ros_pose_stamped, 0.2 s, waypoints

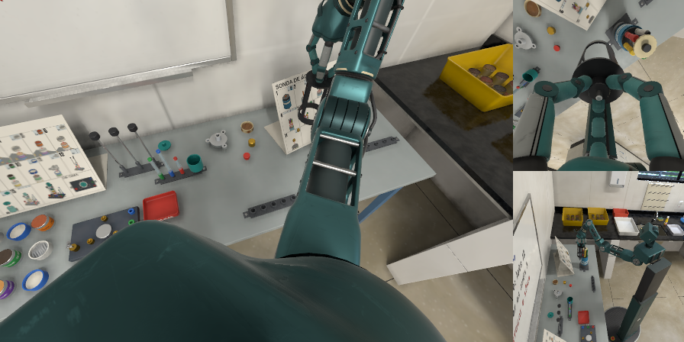R 583 276 1251, 0 0 -100, -16 -99 0, 23, tips 0 -19 152, 18 10 152, -18 10 152. Base. Head 43 57. Camera 82 47 1593, 40 37 -84, 68 -74 0
pose: {position: {x: 0.5827, y: 0.2761, z: 1.2513}, orientation: {x: -0.997, y: 0.080, z: 0.002, w: 0.001}}
gripper: {position: 0.0232}
thumb: {thumb_x: 0.0000, thumb_y: -0.0189, thumb_z: 0.1519}
index: {index_x: 0.0176, index_y: 0.0102, index_z: 0.1518}
middle: {middle_x: -0.0176, middle_y: 0.0102, middle_z: 0.1523}
base: {forward: 0.0000, left: 0.0000, turn_left: 0.000}
head: {pan: 0.743, tilt: 0.999}

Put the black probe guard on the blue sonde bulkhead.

pose: {position: {x: 0.6113, y: 0.2424, z: 1.2812}, orientation: {x: -0.997, y: 0.071, z: -0.004, w: 0.001}}
gripper: {position: 0.0085}
thumb: {thumb_x: 0.0000, thumb_y: -0.0032, thumb_z: 0.1439}
index: {index_x: -0.0024, index_y: -0.0012, index_z: 0.1405}
middle: {middle_x: 0.0034, middle_y: -0.0023, middle_z: 0.1400}
